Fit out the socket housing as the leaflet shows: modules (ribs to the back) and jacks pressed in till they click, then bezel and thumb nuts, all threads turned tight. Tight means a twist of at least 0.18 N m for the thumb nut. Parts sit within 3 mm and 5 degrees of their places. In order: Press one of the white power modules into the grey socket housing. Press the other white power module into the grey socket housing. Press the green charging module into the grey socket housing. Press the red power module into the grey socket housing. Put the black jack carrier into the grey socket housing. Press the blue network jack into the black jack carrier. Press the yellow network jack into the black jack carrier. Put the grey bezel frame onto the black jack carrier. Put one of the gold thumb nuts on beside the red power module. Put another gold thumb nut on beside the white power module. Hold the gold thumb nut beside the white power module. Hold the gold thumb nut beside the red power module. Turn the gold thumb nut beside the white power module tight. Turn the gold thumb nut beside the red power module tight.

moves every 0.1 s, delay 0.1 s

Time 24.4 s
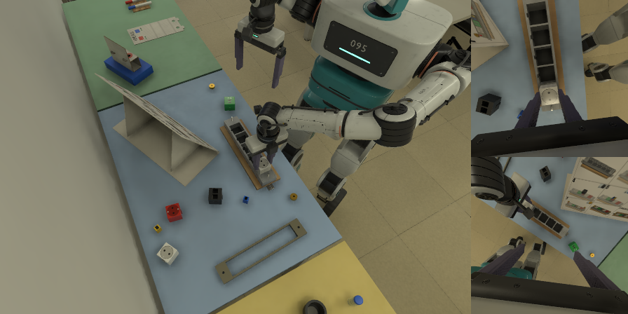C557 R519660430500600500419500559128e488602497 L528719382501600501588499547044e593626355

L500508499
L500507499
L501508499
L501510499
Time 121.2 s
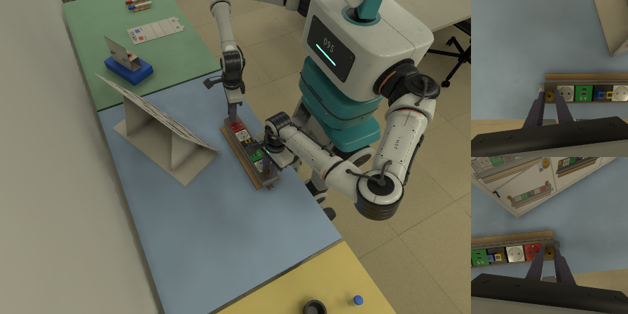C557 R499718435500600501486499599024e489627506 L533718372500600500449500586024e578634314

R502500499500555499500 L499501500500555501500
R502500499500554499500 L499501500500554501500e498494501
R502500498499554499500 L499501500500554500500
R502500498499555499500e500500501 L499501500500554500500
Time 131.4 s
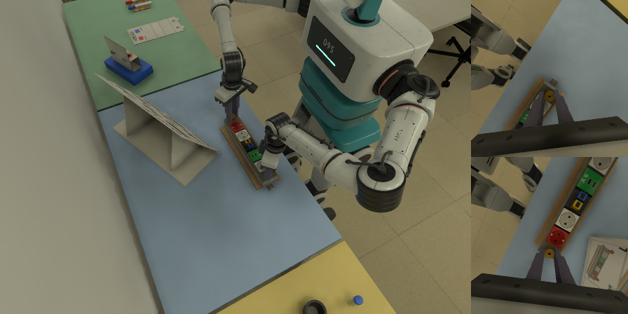C557 R499718435500600500428500430023e489632507 L533718372500600500461500408024e576626316

hold
L499500500500501500500
hold
R500500499500500500511 L499500500500500501510
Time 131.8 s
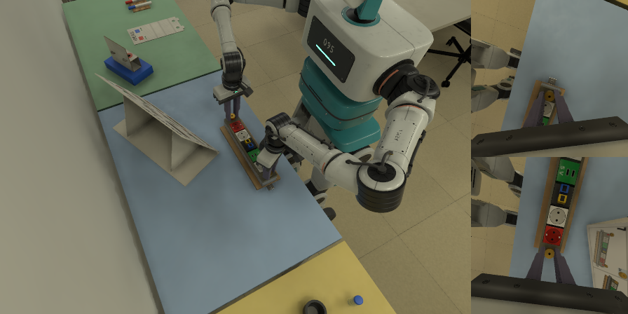C557 R499718435500600500416500447023e489633507 L533718372500600500443500418024e576626316

hold
hold
hold
hold
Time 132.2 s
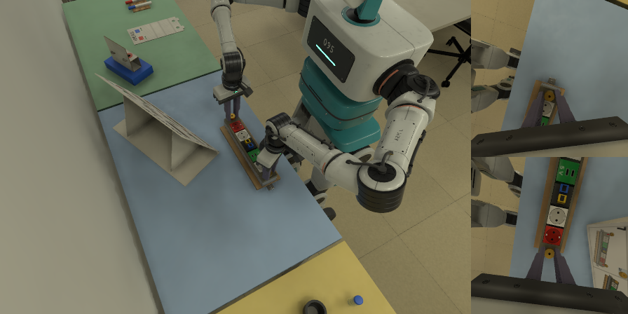C557 R499718435500600500415500447024e489633507 L532718372499600500443500418034e576626316

hold
R500500501500498500500 L500500500500499500500
R500500501500488500500 L500500500500488499500
R500500500500475500500e499495500 L500501500500475499500
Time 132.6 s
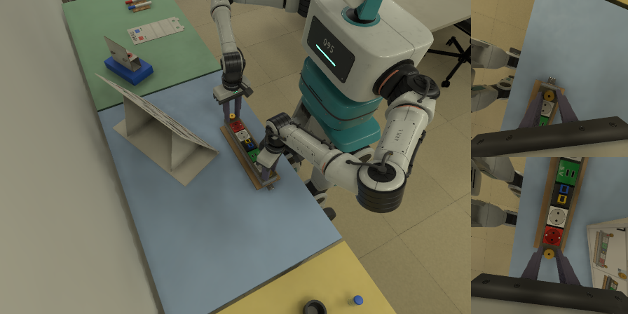C557 R499718435500600500416500446034e489633507 L532718372499600500443499418034e576626316

R500500500500462500500 L500501500500462500500e499500501
R500500500500451500500 L500500500500451500500
R500500500499447500500 L500499500500446500500
R500500500499446500500 L500500500500445500500
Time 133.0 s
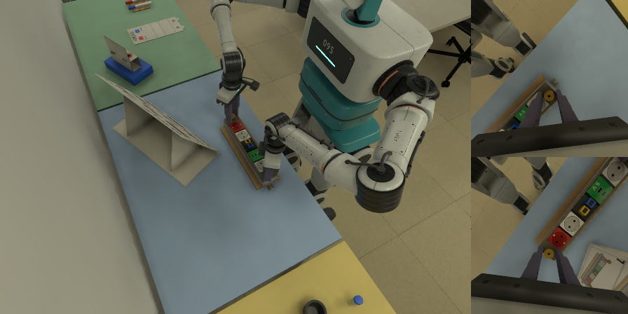C557 R499718435500600500457500410034e489631507 L532718372500600500495500400034e576626316

R500500500500445501500e500496499 L501500500500446500500e500502500
R500500500500445501500 L500500500500446500500
R500500499500446500500 L500500500500446500500
R500500500500446500500e500496499 L500500500500445500500e501503499
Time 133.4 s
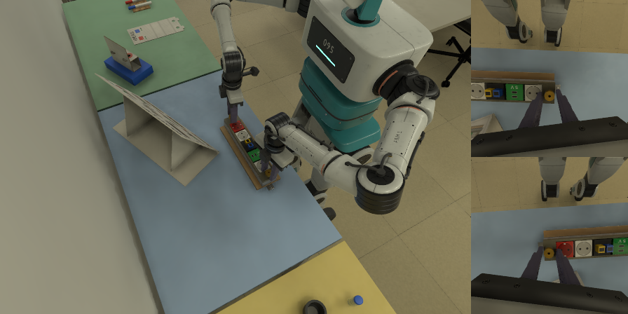C557 R499718435500600500538500407034e489630507 L532718372500600500570500429034e576628315

R500500500500445500500 L500500500500445500500
R500500500500445500500 L500500500500446500500
R500500500500446500500e500498499 L500501500500446500500e500503500
R500500500499446500500 L500500500500445500500
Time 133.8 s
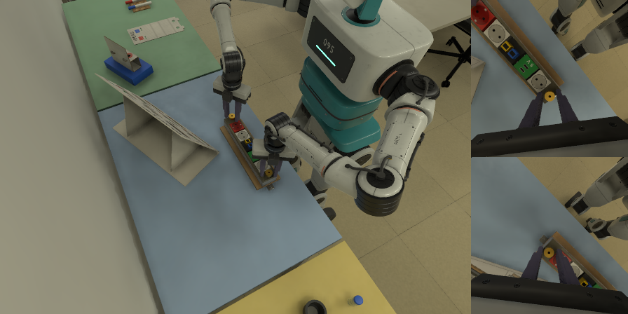C557 R499718435500600500594500465034e489629506 L532718372500600500600500504034e577630315

R500500500499445500500e500495501 L500500500500445500500
R500500500500445500500 L500500500500446500500
R500500500500446500500 L500500500500446500500
R501501501500446500500 L500501499500445500500
